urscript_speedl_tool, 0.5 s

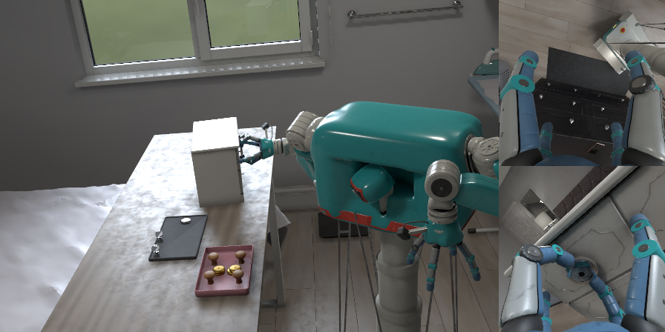R -129 887 2116, -100 -1 -5, -2 100 9, 30, tips 0 -21 111, 77 0 121, 0 23 110, -78 0 121. L 340 792 1120, 2 100 -1, -82 2 58, 126, tips 0 73 123, 73 0 123, 0 -73 123, -73 0 123. Base. Camera 1065, -4 41 91, 99 11 0

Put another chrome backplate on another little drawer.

speedl(in_tool([-0.001, 0.000, 0.012, 0.00, 0.00, 0.01]), a=5) # right
rq_move(223) # right
set_thumb([0.000, -0.014, 0.008]) # right
set_index([0.003, 0.000, -0.001]) # right
set_middle([0.000, 0.020, 0.011]) # right
set_ring([0.005, 0.000, 0.001]) # right
speedl(in_tool([0.000, 0.000, 0.000, 0.00, 0.00, 0.00]), a=5) # left
rq_move(0) # left
set_thumb([0.000, 0.000, 0.000]) # left
set_index([0.000, 0.000, 0.000]) # left
set_middle([0.000, 0.000, 0.000]) # left
set_ring([0.000, 0.000, 0.000]) # left
set_base([0.000, 0.000, 0.000])
